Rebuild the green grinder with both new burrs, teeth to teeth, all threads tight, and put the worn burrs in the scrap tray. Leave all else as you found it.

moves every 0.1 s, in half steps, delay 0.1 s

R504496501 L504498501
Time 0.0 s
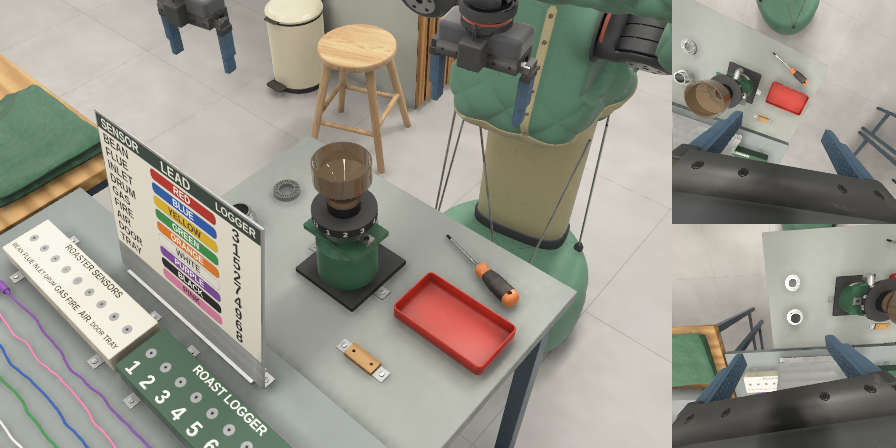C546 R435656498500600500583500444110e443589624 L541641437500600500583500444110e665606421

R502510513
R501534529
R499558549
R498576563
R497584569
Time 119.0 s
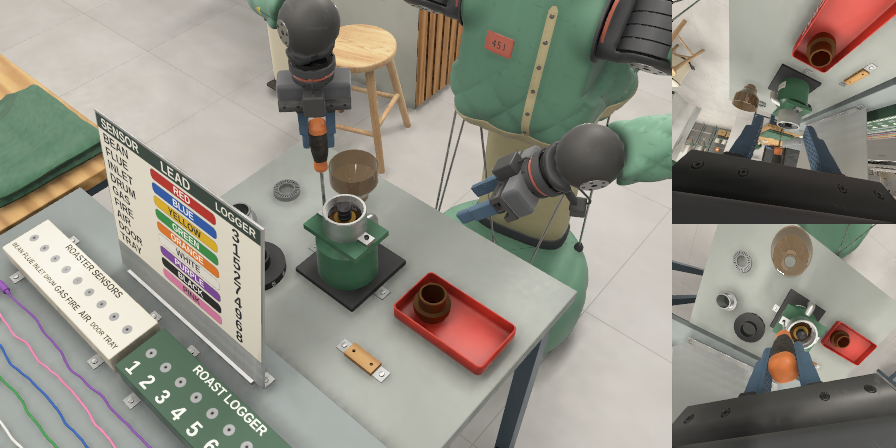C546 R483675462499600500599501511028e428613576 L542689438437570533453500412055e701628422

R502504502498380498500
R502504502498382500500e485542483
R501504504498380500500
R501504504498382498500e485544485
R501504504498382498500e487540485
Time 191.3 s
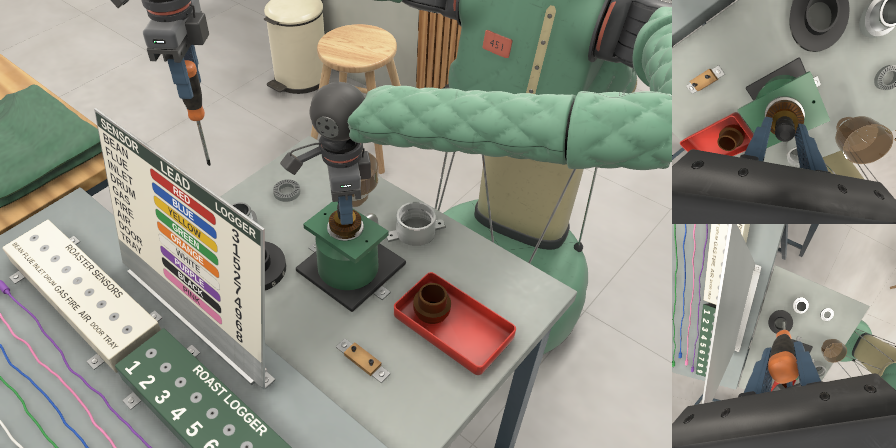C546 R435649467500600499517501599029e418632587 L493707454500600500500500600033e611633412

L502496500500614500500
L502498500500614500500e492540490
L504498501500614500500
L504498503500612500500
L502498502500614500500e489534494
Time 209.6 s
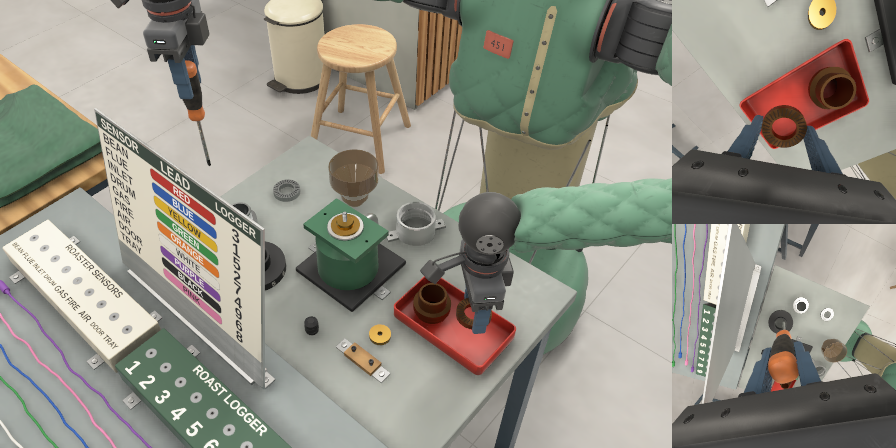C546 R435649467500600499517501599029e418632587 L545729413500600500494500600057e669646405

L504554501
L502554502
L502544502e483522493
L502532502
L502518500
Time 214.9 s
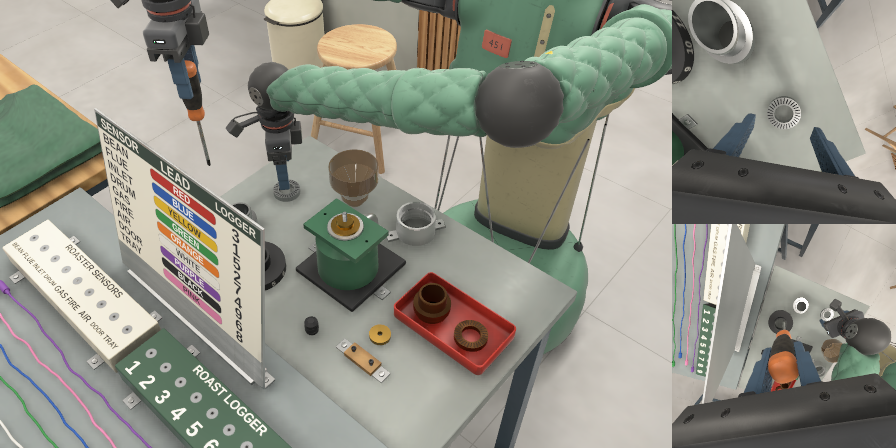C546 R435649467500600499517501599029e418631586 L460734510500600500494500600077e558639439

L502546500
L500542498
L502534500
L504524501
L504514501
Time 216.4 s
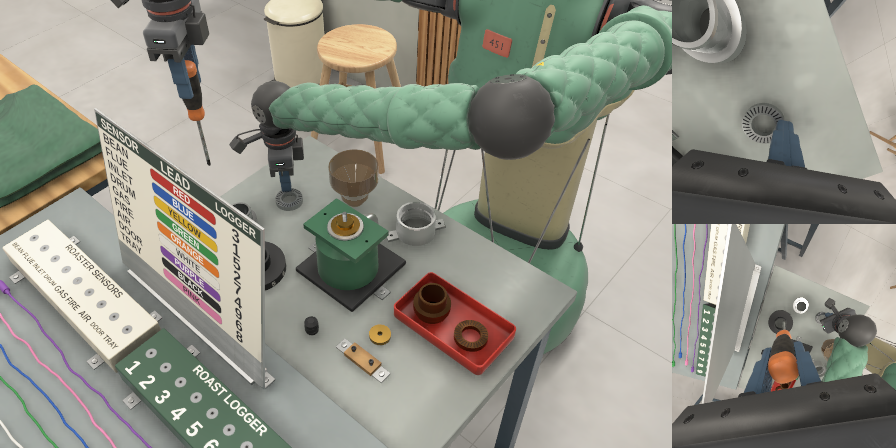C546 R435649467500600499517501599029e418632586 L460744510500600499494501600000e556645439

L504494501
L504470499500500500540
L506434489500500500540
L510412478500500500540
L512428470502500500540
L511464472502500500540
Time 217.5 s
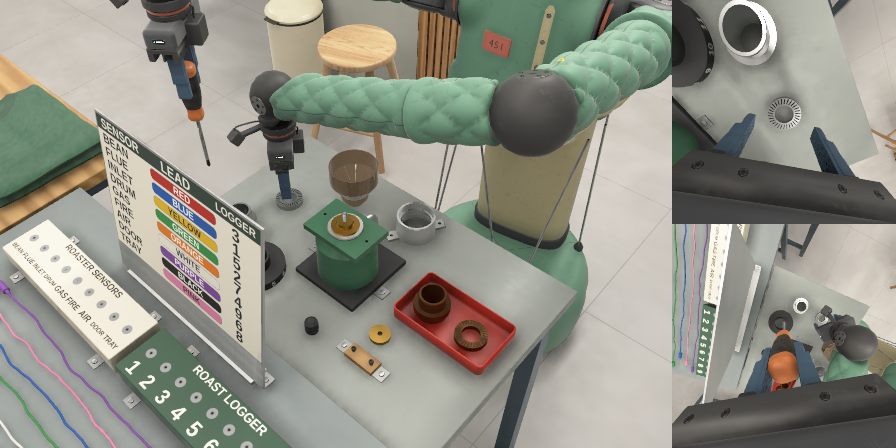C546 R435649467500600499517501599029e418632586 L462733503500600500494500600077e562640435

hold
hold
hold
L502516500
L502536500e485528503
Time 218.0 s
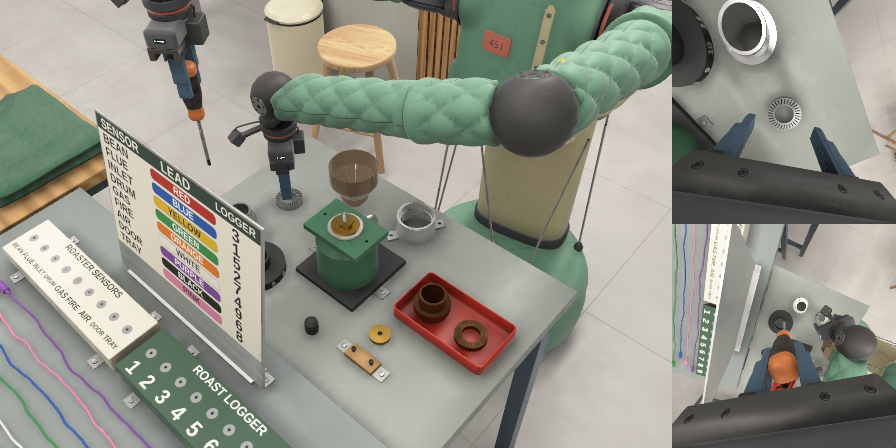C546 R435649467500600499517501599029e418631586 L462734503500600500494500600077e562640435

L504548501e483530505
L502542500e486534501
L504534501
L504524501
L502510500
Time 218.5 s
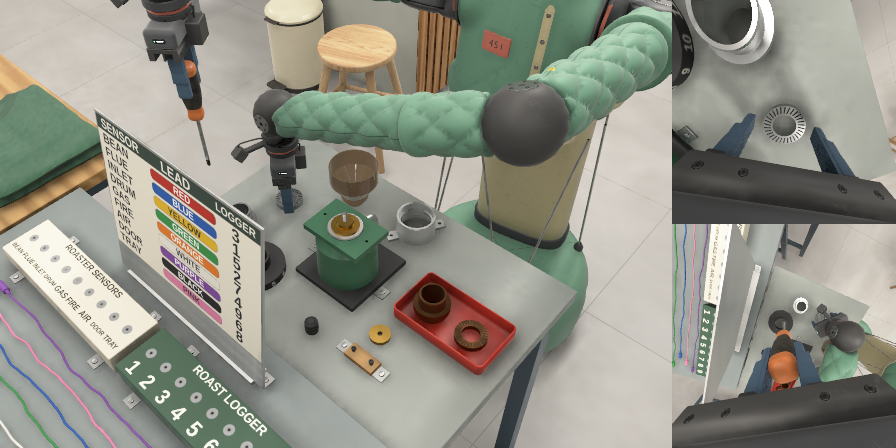C546 R435649467500600499517501599029e418631586 L462744503500600500494500600077e560645436

hold
hold
L504496501500500500460
L504498501500500500460
L502498500500500502460
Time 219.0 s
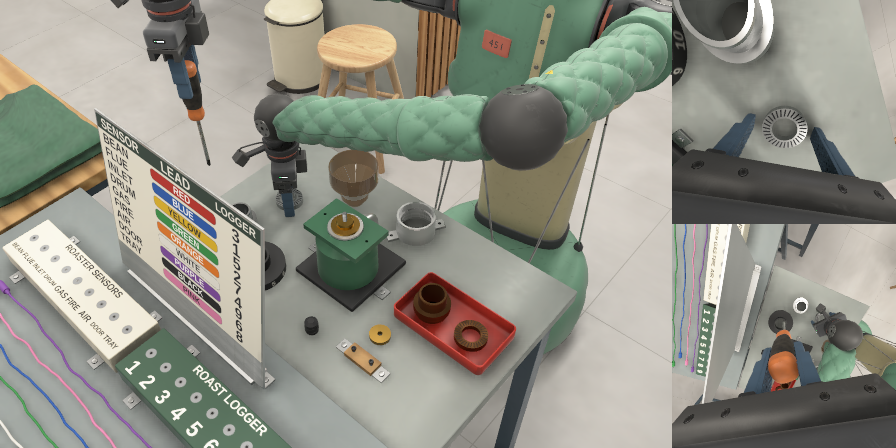C546 R435649467500600499517501599029e418631586 L462746503500600500494500600074e560646435

L502496502500500502460
L502496500500500500490
L502496500500500500490
L502496500500500500490
hold
hold
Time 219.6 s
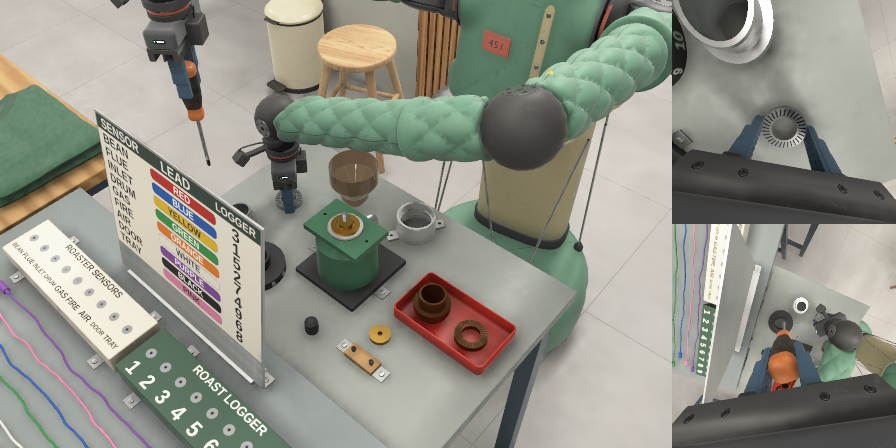C546 R435649467500600499517501599029e418631586 L462746503500600500494500600056e560646435

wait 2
L504474501
L504448499
L511422486
L522410470
L534406451
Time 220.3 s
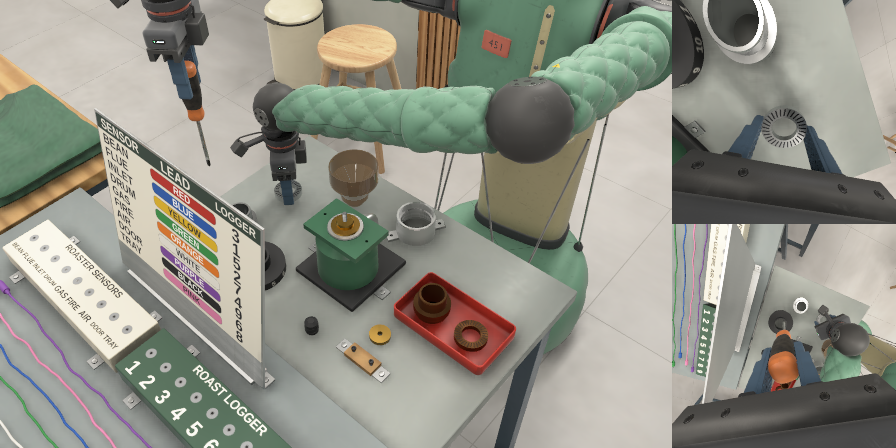C546 R435649467500600499517501599029e418631586 L463738502500600500494500600056e562641435

L542414439
L548426432e568472466
L551434424e569476466
L553440423e572484465
L556442419e574490465
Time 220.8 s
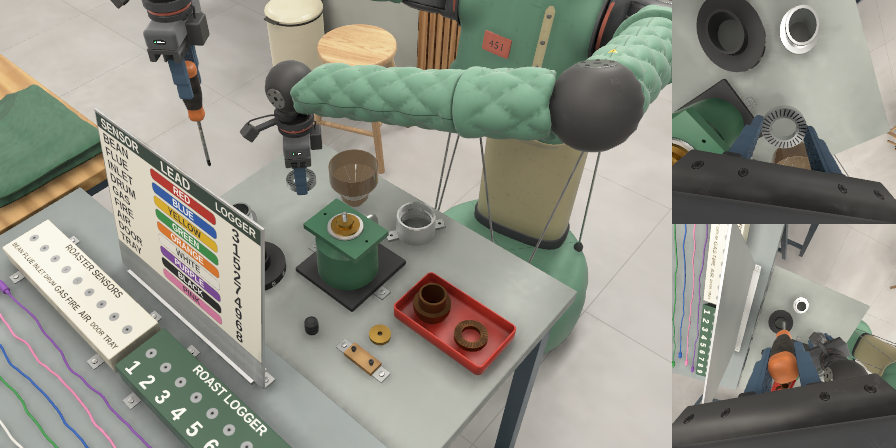C546 R435649467500600499517501599029e418632586 L473717486500600500494500600056e580631426

L556446421e573490469
L556444417
L554450419
L551460422
L542488439
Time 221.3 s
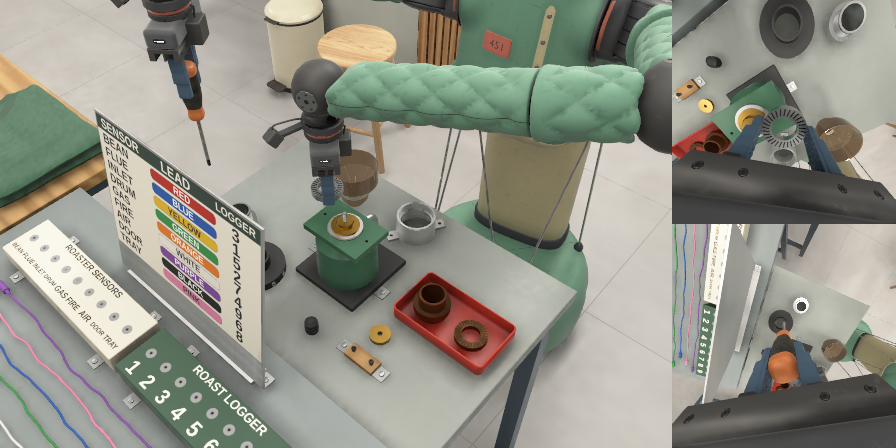C546 R435649467500600499517501599029e418632587 L487704464500600500494500600056e603626417

L530516459
L516536481
L505538495
L502524502
L502506502
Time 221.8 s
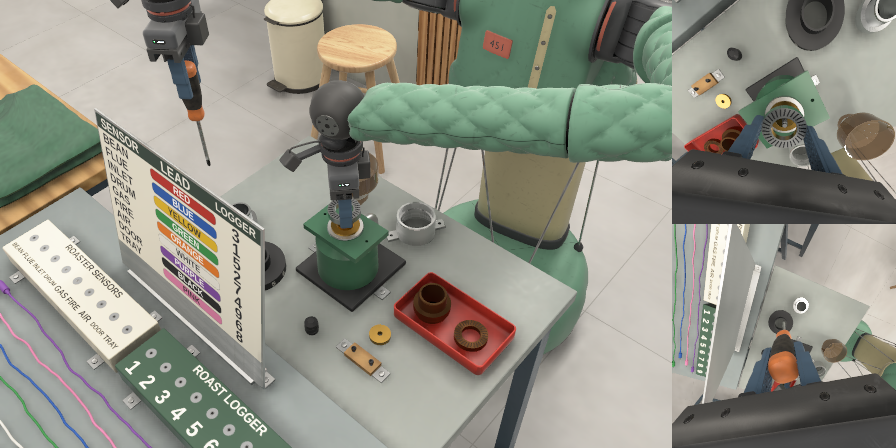C546 R435649467500600499517501599029e418632587 L493708454500600500494500600056e610630413

hold
L504496501
L504498501
L502510500
L502520500e486516497
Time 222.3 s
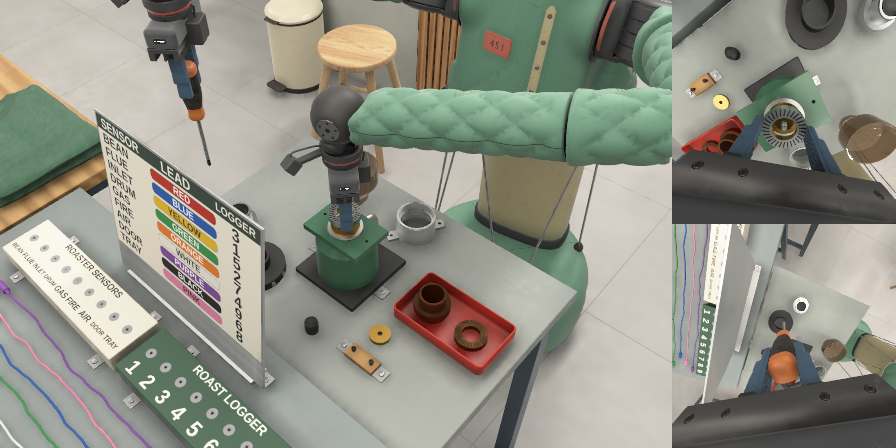C546 R435649467500600499517501599029e418632587 L493709454500600500494500600056e610630413

L504522501e486518497
L504516501500500500521e488516498
L504510501
hold
hold
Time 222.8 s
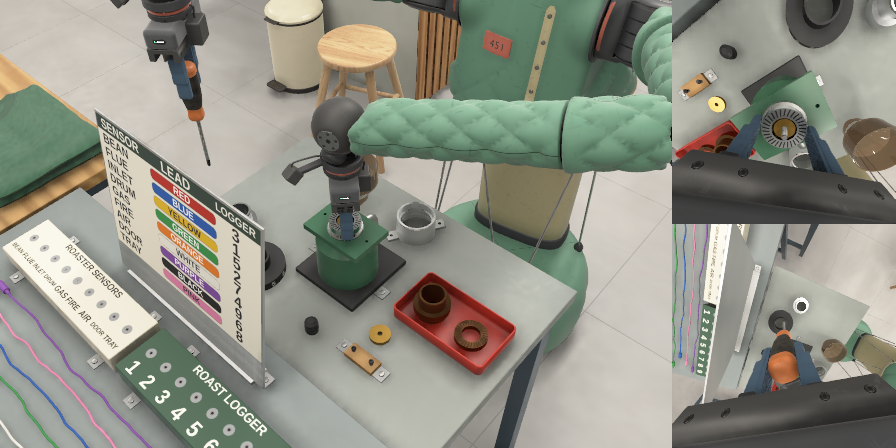C546 R435649467500600499517501599029e418632587 L493714454500600500494500600071e610632413

hold
hold
L504474501500498502500
L505452495500496502480
L513442474500488500500
L522450447500480500500
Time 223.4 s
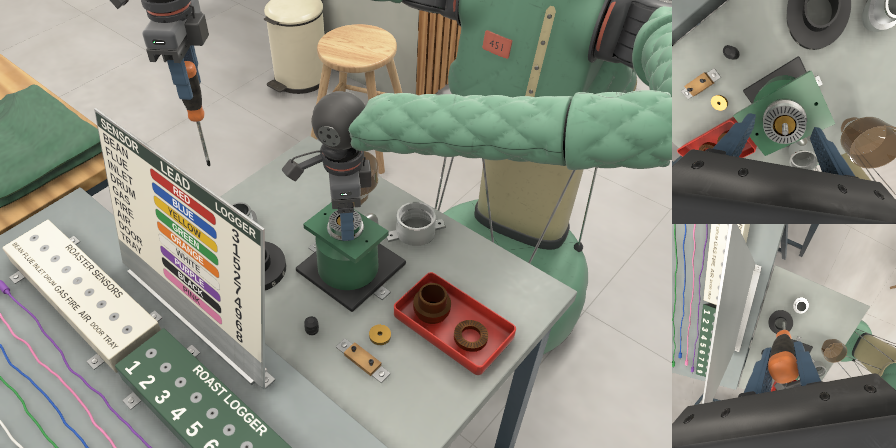C546 R435649467500600499517501599029e418632587 L493710454500600500493500600069e611630413

L531470420500476500500
L538496407500474500500e541510487
L539516402500474500500
L536530405500474500500
L532550415500472500500
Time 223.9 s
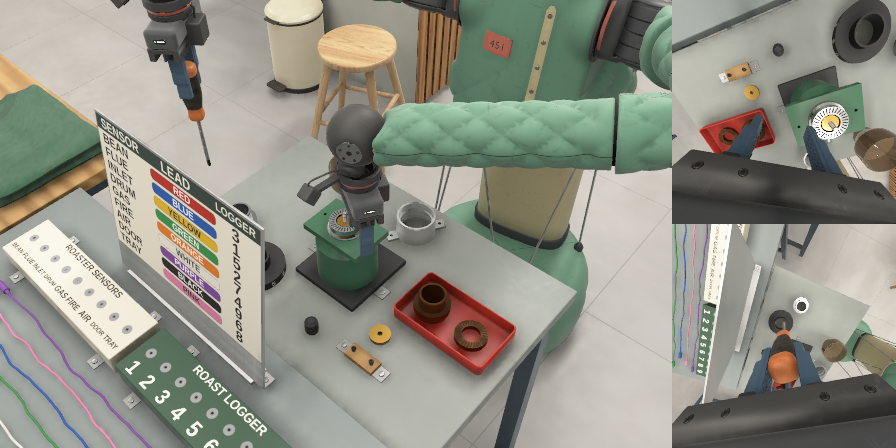C546 R435649467500600499517501599029e418632587 L500705434500600500473500596057e623629411

L528568430500472500500
L522588449498474500500
L515594466498474500500e488548488
L507582485500480500500e483540491
L505562497500488502500
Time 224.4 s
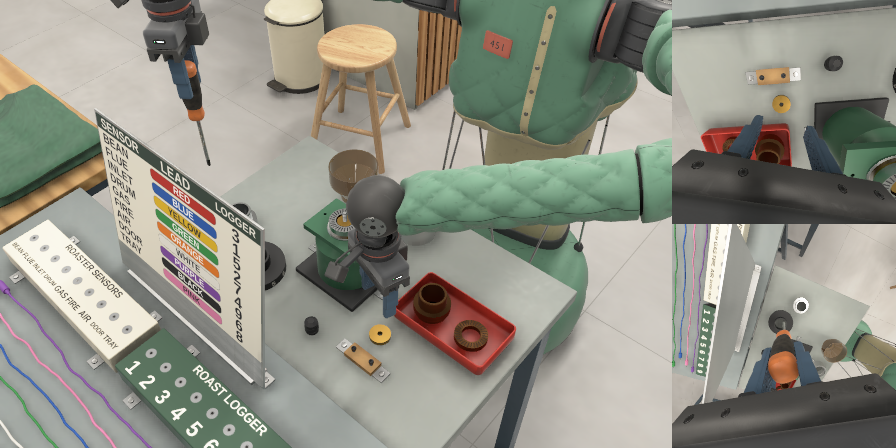C546 R435649467500600499517501599029e418632587 L506725417500600500450500587057e629639406

L502530500
L504508501
L502496500500500500500
hold
L502500500
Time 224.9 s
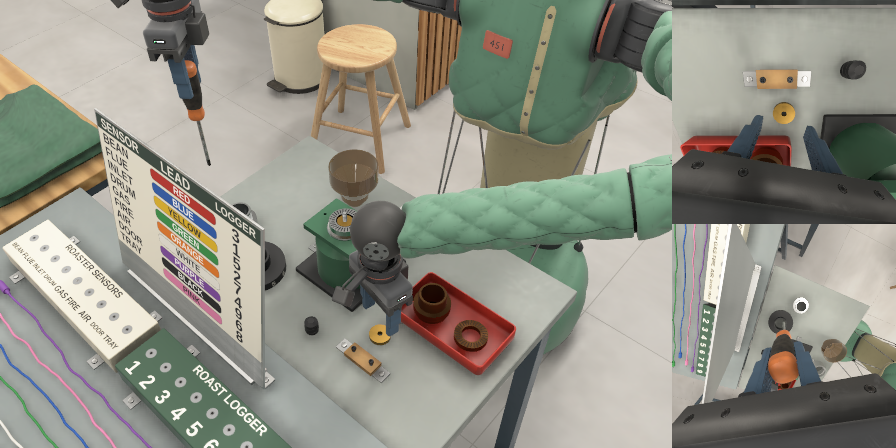C546 R435649467500600499517501599029e418632587 L506734416500600500445500584057e628642406

L502518500
L502536500
L502546500
L504544501
L504534501
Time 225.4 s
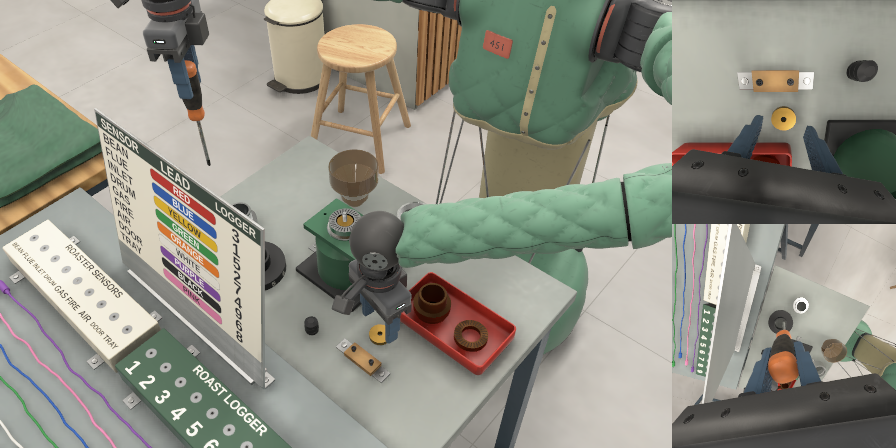C546 R435649467500600499517501599029e418632587 L506740416500600500445500584057e627646405

L502522500
L502510500
hold
hold
L504498501500500500460
L504498501500500500460
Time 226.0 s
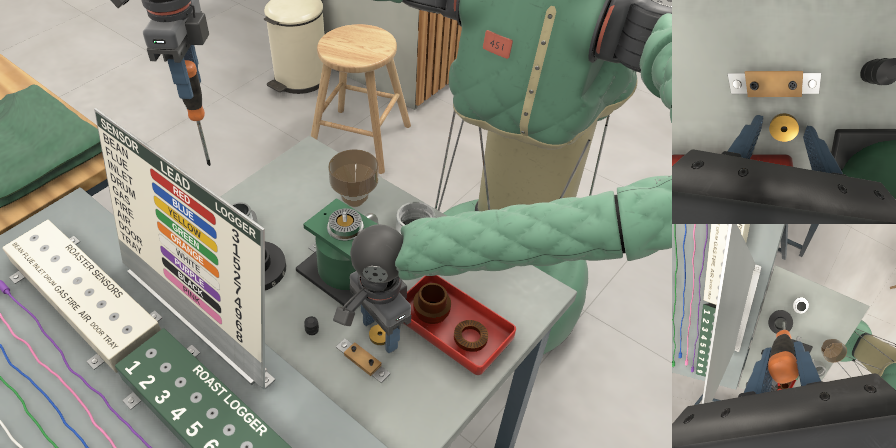C546 R435649467500600499517501599029e418632587 L506746416500600500445500584057e626649404

L502498500500500500460
L502496500500500500460
hold
hold
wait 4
L502476502
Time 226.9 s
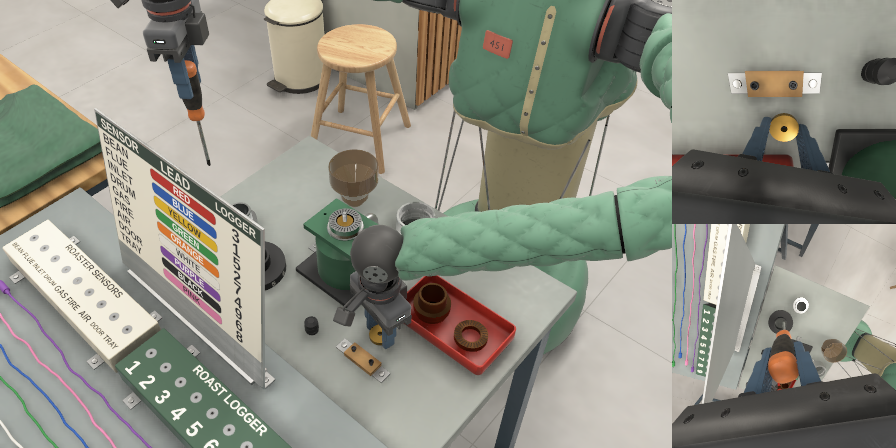C546 R435649467500600499517501599029e418632587 L506746416500600500445500584036e626649404

L502452502e495480505
L499422508
L497404516
L493398527
L489402539
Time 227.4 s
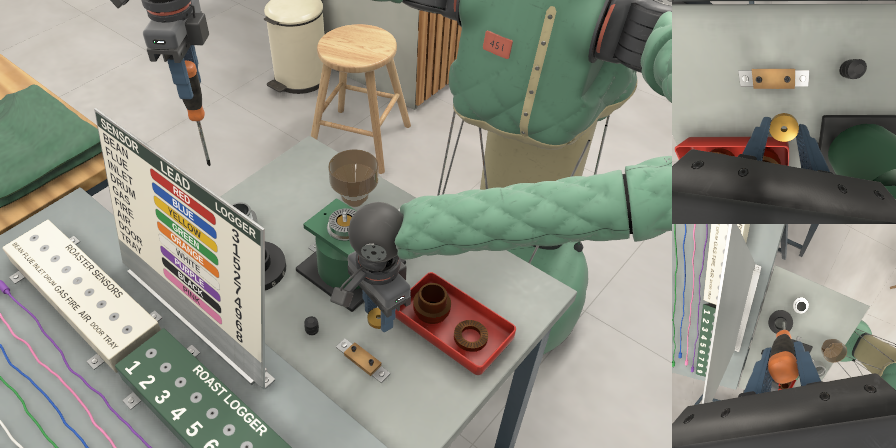C546 R435649467500600499517501599029e418632587 L505732418500600500446500584036e627641406

L482408554
L479416565e466460518
L476428575
L473436580
L472442584
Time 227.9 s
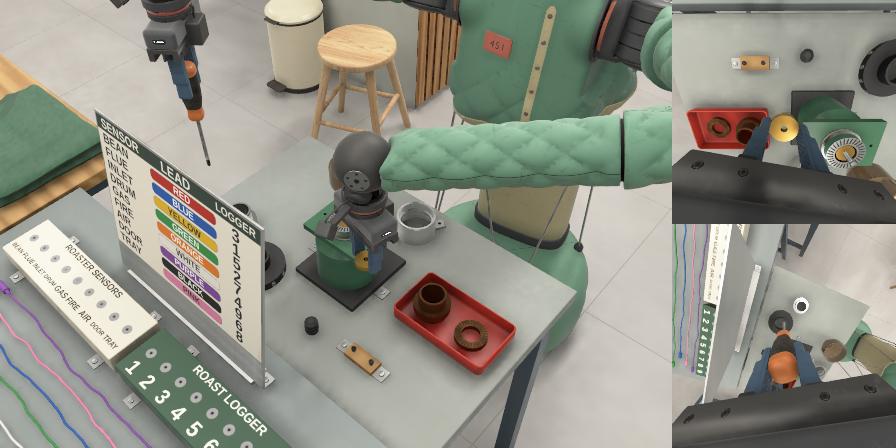C546 R435649467500600499517501599029e418632587 L500710432500600500446500584036e623629410

L472448584
L475464579
L480486563e454490516
L488512541
L497526516
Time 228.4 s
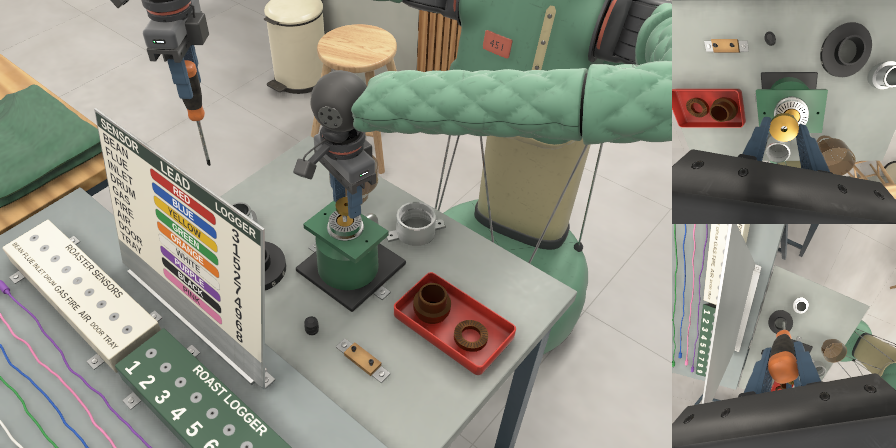C546 R435649467500600499517501599029e418632587 L493700452500600500446500584036e613622416

L501522504
hold
L504496501
hold
hold
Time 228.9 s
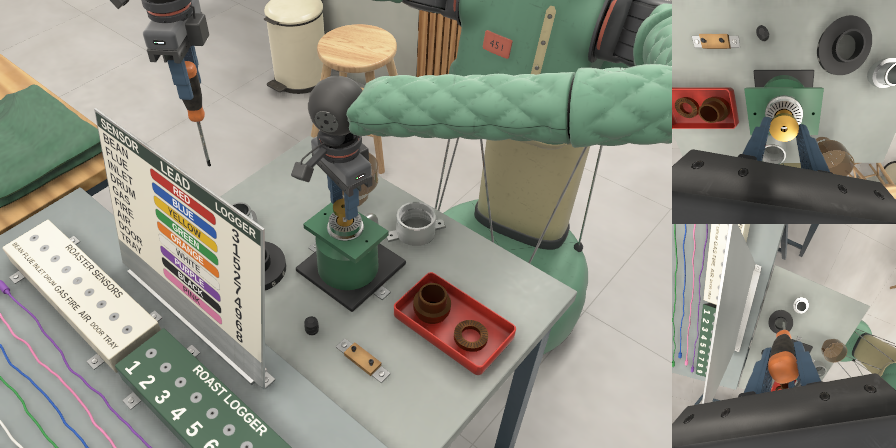C546 R435649467500600499517501599029e418632587 L492705454500600500445500584036e611623416

hold
L502504500
L504512503
L504514503
L504510501
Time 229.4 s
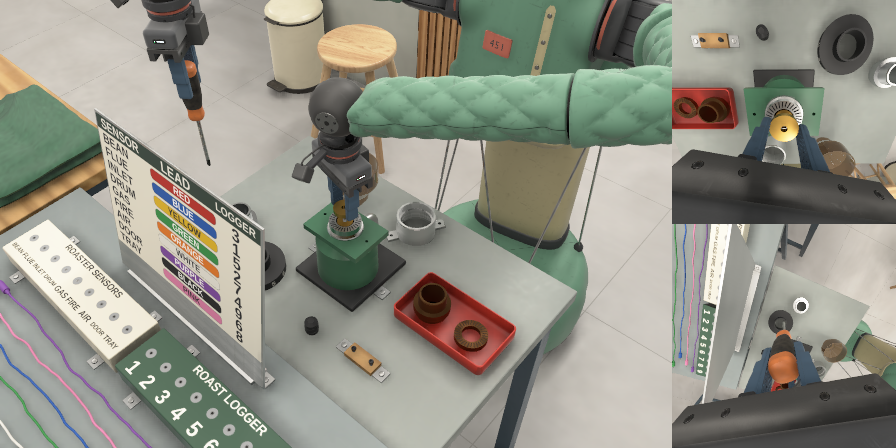C546 R435649467500600499517501599029e418632587 L493706454500600500445500584036e610624416

L502504500
hold
hold
hold
L504506501
L504516501
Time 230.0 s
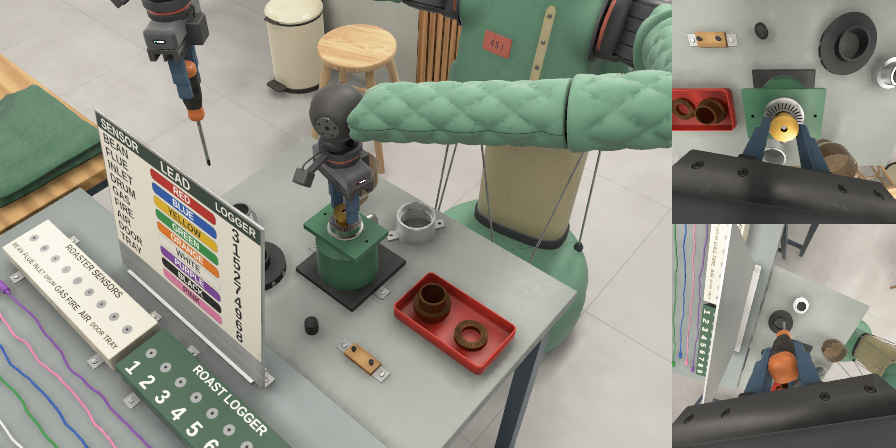C546 R435649467500600499517501599029e418632587 L493708454500600500446500584036e610625415

L504518501
L502512500500500500522
L502506500
hold
hold
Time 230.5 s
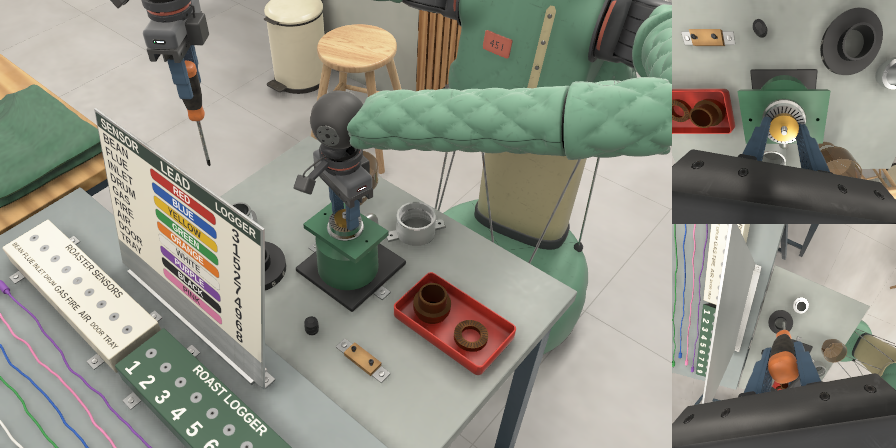C546 R435649467500600499517501599029e418632587 L493712454500600500446500584040e609627415

hold
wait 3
L502476498500494502500
L499456494500486502488
L489456473500472500500
L479480451500460500500
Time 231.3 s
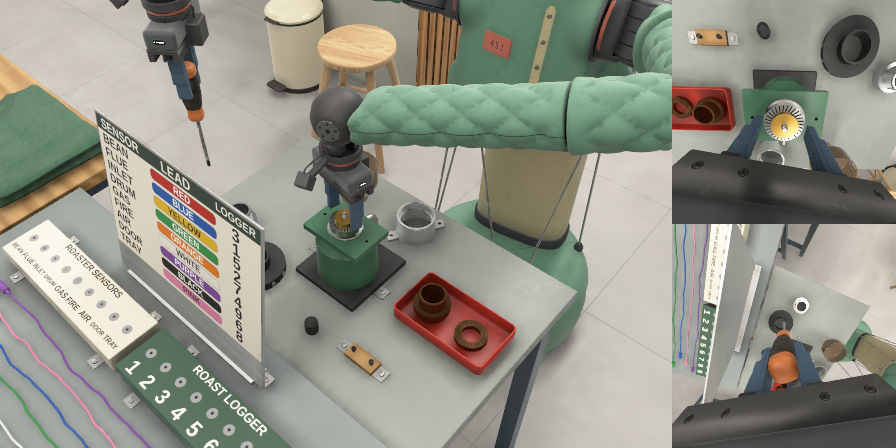C546 R435649467500600499517501599029e418632587 L492708453500600500442500581058e610625415

L466512431500448500500e473512503
L461540415500440500500
L460556411500436500500
L461564413500434500500
L464568422498434502500
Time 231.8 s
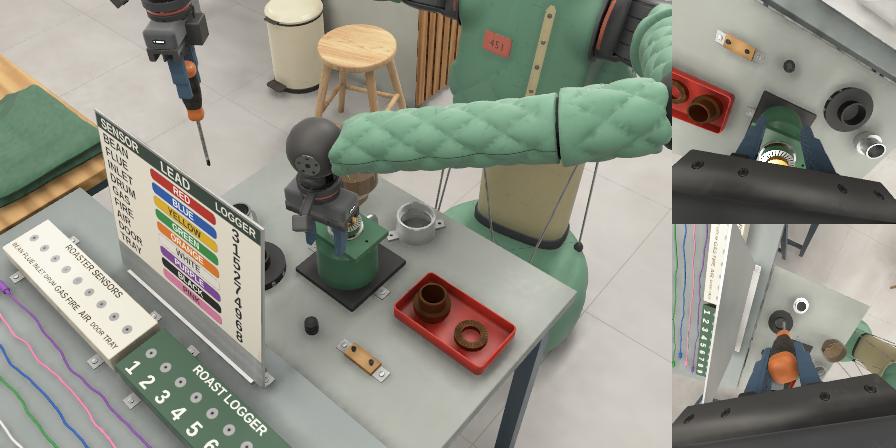C546 R435649467500600499517501599029e418632587 L483713435500600501411500546046e605627416

L468572431498438502500
L480570455498452502500
L492558478500468502500e463538501
L499534494e475526501
L502508500
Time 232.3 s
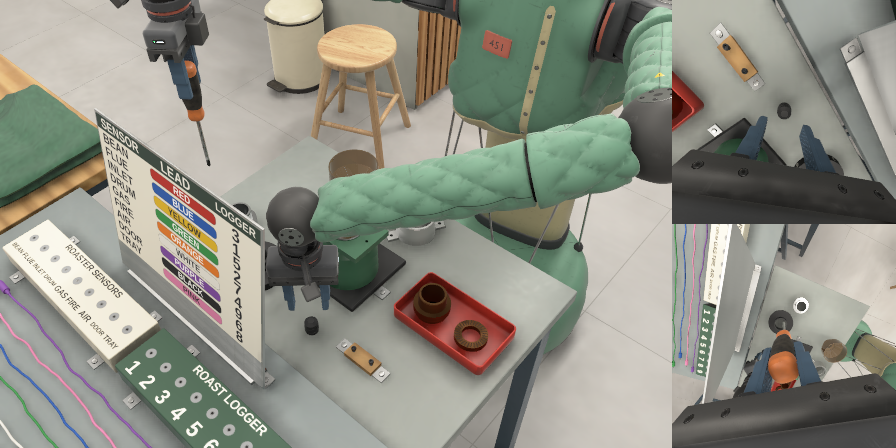C546 R435649467500600499517501599029e418632587 L476731421500600500400500500046e597636416

L504498503498500500500
hold
hold
L502518498
L502538498
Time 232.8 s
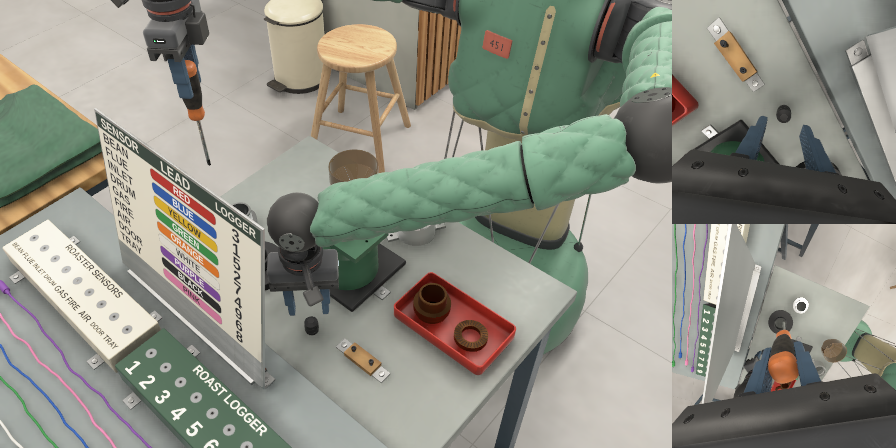C546 R435649467500600499517501599029e418632587 L476733421500600500400500498046e596636416

L502548500
L502542500
L504534501
L504524501
L504512501
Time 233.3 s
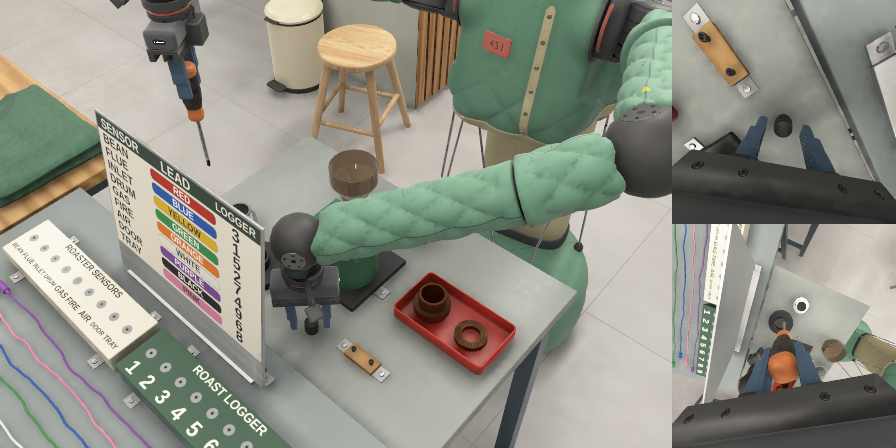C546 R435649467500600499517501599029e418632587 L476743420500600500400500498046e594641415

hold
hold
L502496500500500500460
L502496500500500500460
L502498500500500500460
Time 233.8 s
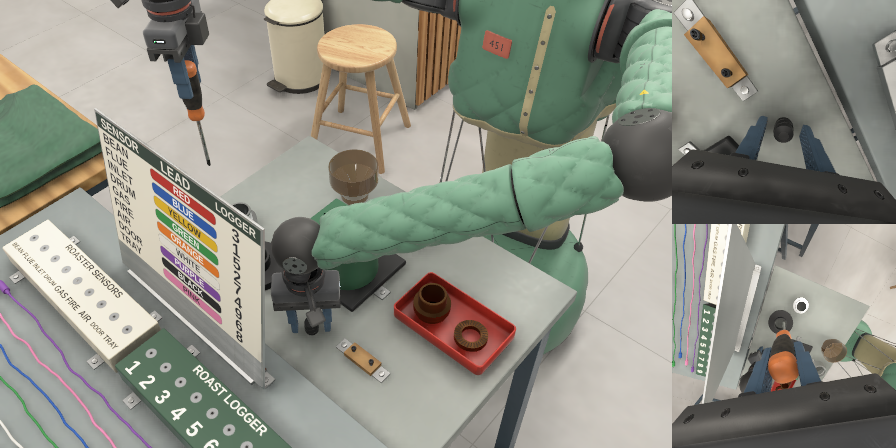C546 R435649467500600499517501599029e418632587 L476745420500600500400500498043e594642415

L504498501500500502468
hold
hold
hold
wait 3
L502474502500498500500
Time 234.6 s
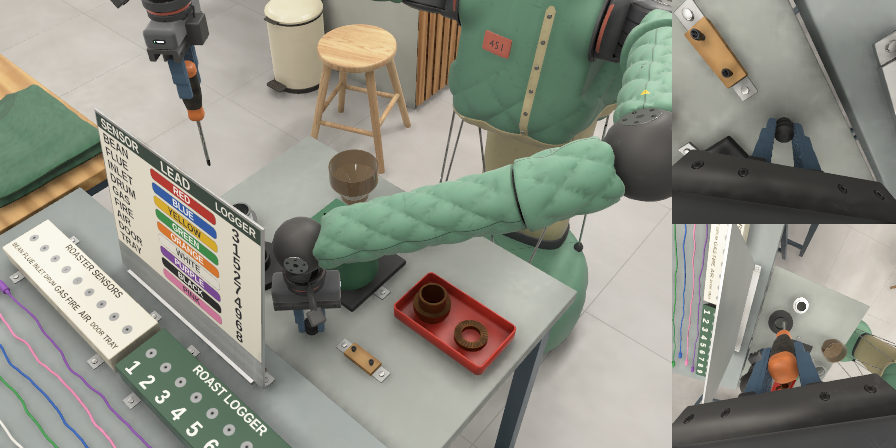C546 R435649467500600499517501599029e418632587 L476745420500600500400500498023e595642415

L503446505500494500500
L510414514500488500500
L517398528500480500500
L524394545500478500500
L530400559500476500500e515440517
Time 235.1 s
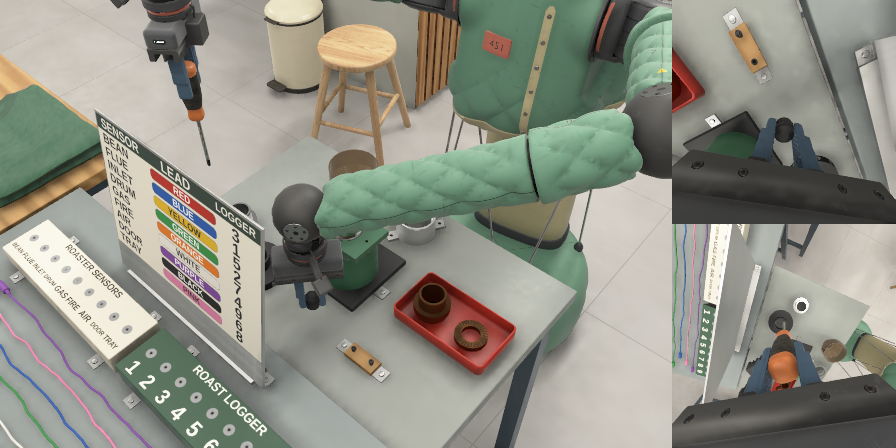C546 R435649467500600499517501599029e418632587 L478728424500600499401499487023e598633416

L534408568502476500500e517440519
L537416574502476500500
L540420579502476498500
L542424579500476498500
L537442572500480500500
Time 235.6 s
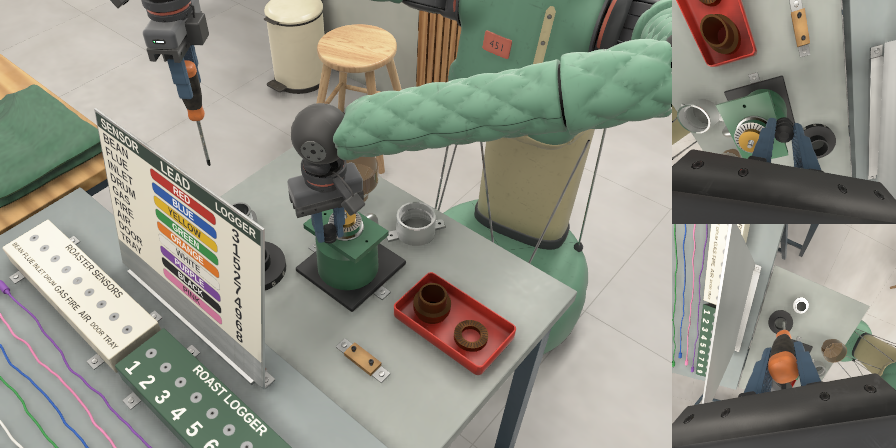C546 R435649467500600499517501599029e418632587 L487705443500600500406500466023e607615421

L533464563500484500500
L523498541502488500500
L511524518
L503524505502496500500
hold
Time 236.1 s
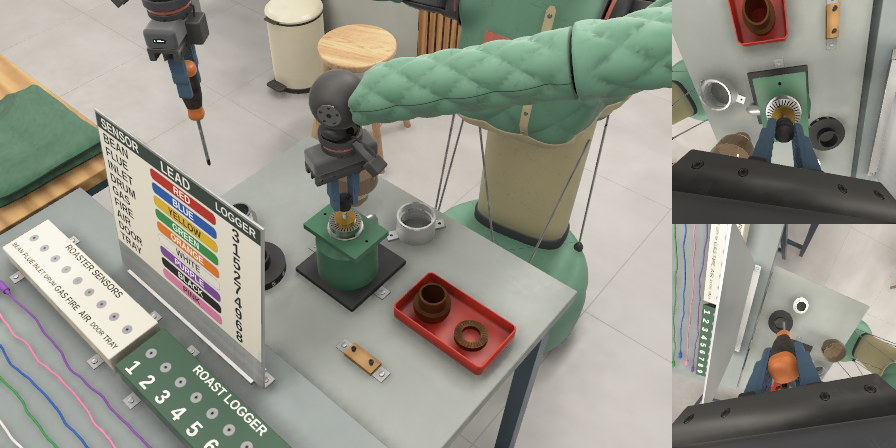C546 R435649467500600499517501599029e418632587 L492703454500600500410500456023e610607424

L504498503500500500500
hold
L504498501
L502504500
L502512500
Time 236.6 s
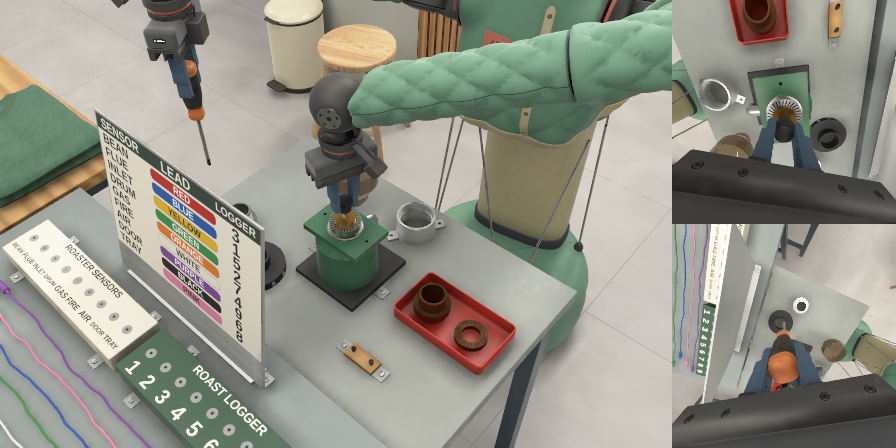C546 R435649467500600499517501599029e418632587 L493704454500600500410500456023e610608424

L504514501
L504512501
hold
hold
hold
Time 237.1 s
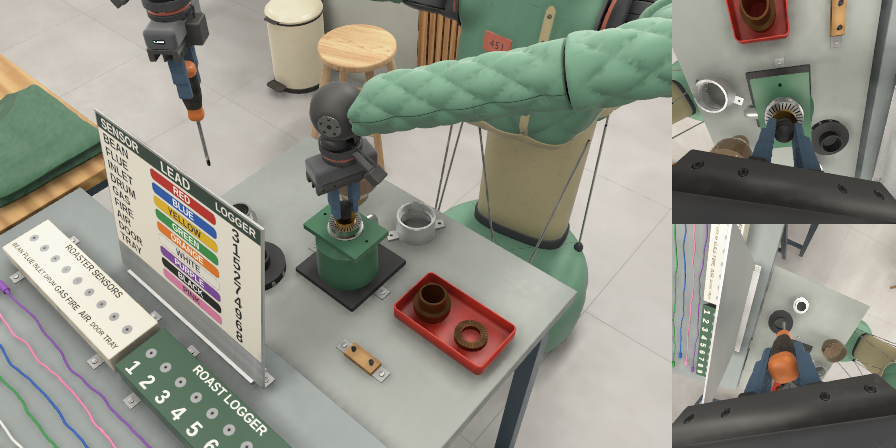C546 R435649467500600499517501599029e418632587 L493707454500600500410500456023e609609424

L502502500
L502506500500508500500
L504504501500548500500
L504502501500590500500e492546476
L504502501500616500500
L504502501500618500500
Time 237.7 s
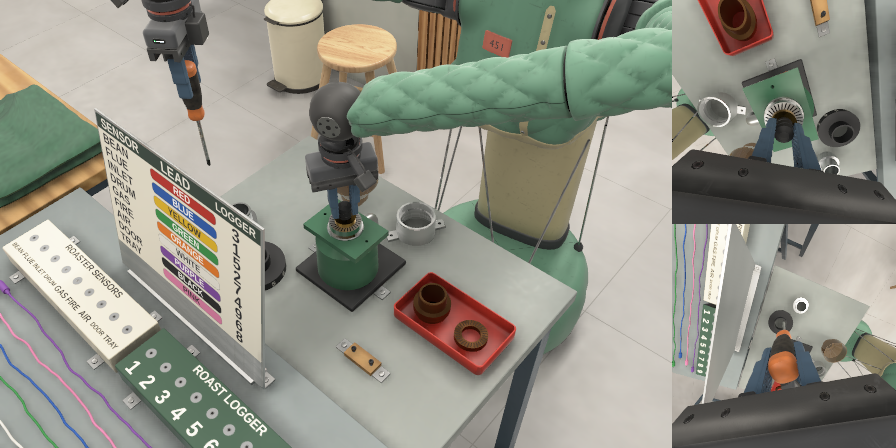C546 R435649467500600499517501599029e418632587 L492707454500600500401500487023e609613421

L504502501500620500500
L504502501500622500500e494556477
L504502501500622500500
L504502501500622500500
L504502501500620500500e491552482
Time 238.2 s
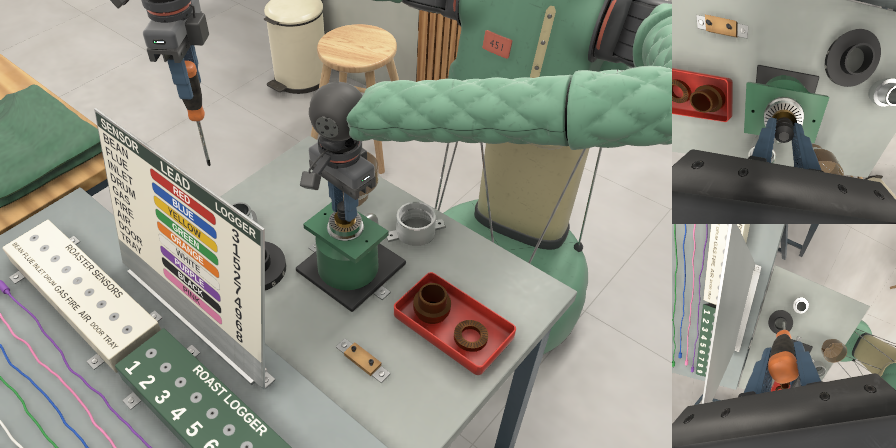C546 R435649467500600499517501599029e418632587 L492707454500600500440500580023e610625415

L504502501500620500500
L504502501500620500500e492546486
L504502501500620500500
L504502501500614500500
L504502501500614500500e492542488
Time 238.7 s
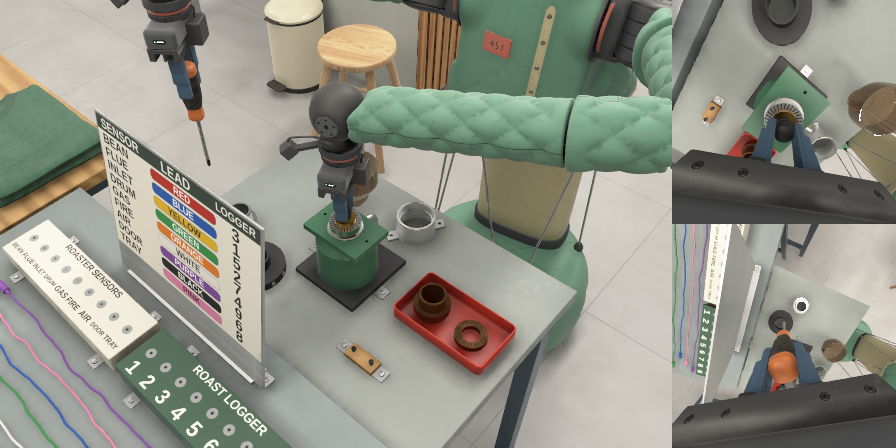C546 R435649467500600499517501599029e418632587 L492708454500600500540500591023e610634412

L504502501500616500500
L504502501500616500500
L504502501500616500500e491538492
L504500501500614500500
L504500501500614500500
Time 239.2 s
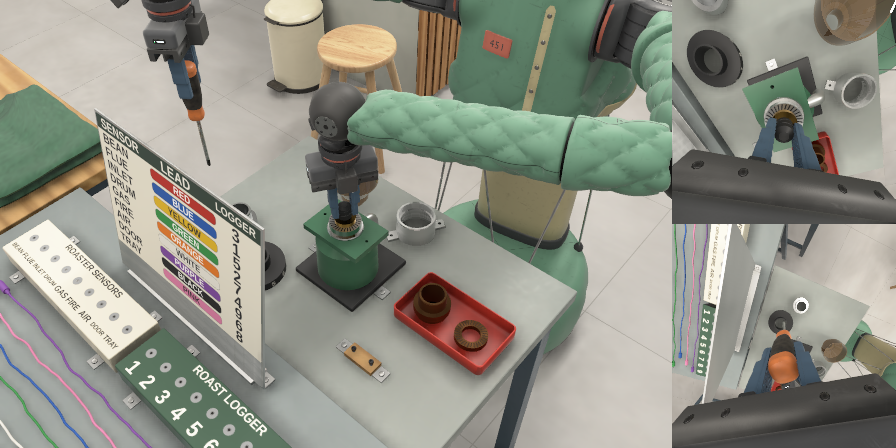C546 R435649467500600499517501599029e418632587 L492708454500600500599500513023e610642409

L504500501500614500500e491534494
L504498501500616500500
L504498501500614500500
L504498501500614500500e491532496
L504496501500596500500
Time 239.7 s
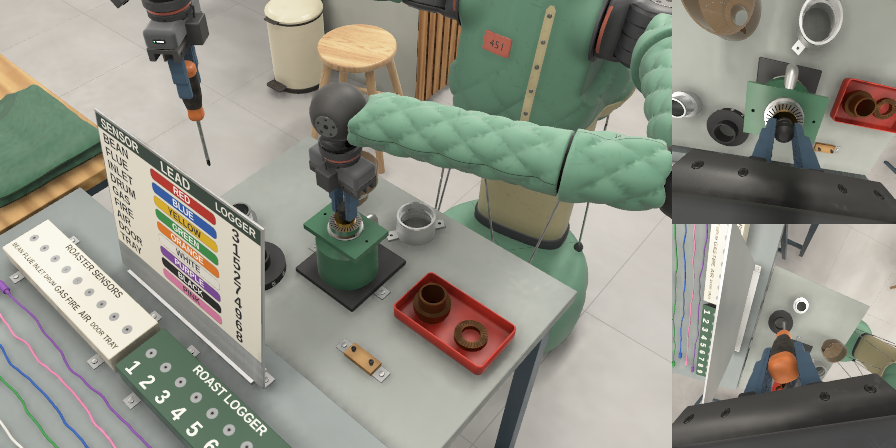C546 R435649467500600499517501599029e418632587 L492708454500600500563500422023e610649408

L504496501500556500500
hold
hold
L504496501500500500511
hold
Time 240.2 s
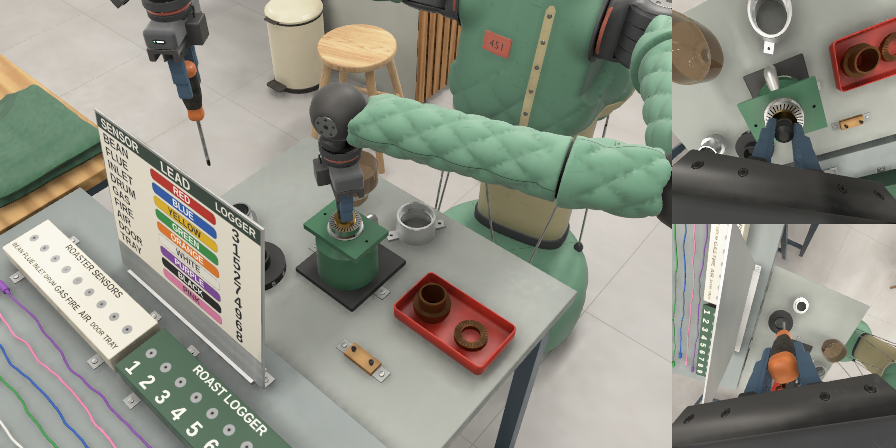C546 R435649467500600499517501599029e418632587 L492708454500600500523500403023e610651407

hold
hold
L502498500500496500500
L502498500500462500500
L502498500500420500500e495490503
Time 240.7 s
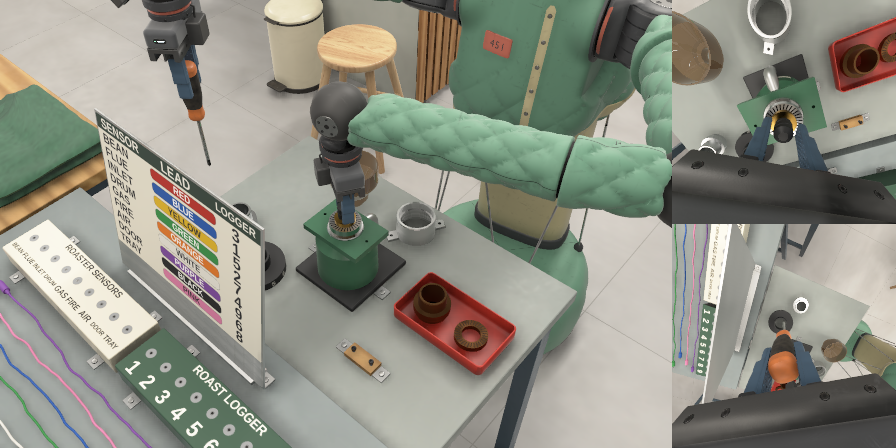C546 R435649467500600499517501599029e418632587 L493707454500600500524500403034e610651407

L502498500500396500500
L502496502500388500500
L504496503500388500500e493486505
L504498501500388500500
L502496500500388502500e493482507
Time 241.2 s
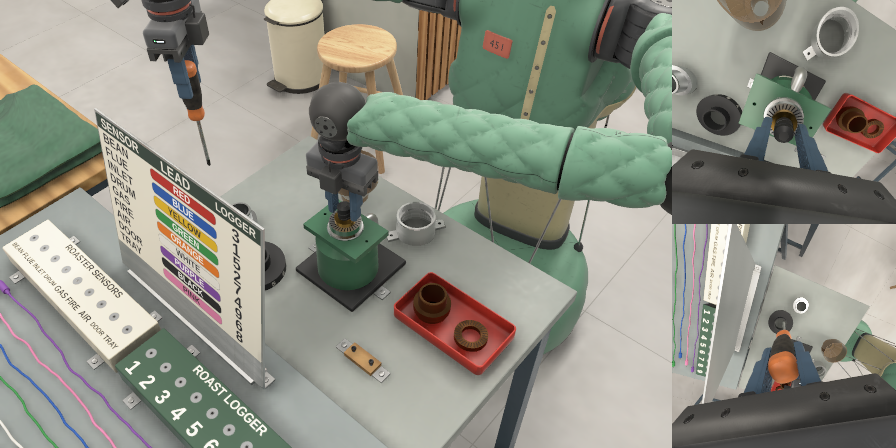C546 R435649467500600499517501599029e418632587 L493708454500600500590500456034e610646408

L502496500500386502500
L502496500500386500500
L504498501500388500500e490480508
L504498501500388500500
L504496501500386502500
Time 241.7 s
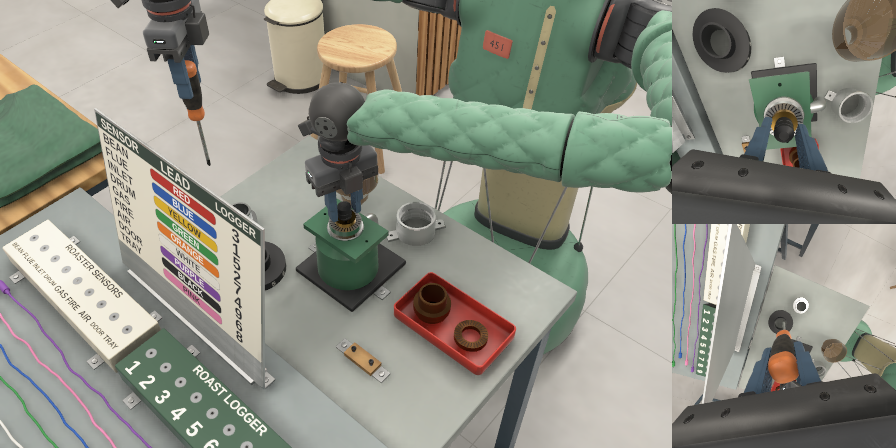C546 R435649467500600499517501599029e418632587 L493708454500600500585500553034e610639410

L502496500500386500500e492478509
L502496500500386500500
L502496500500382500500
L504498501500382502500e492474513
L502496500500384502500
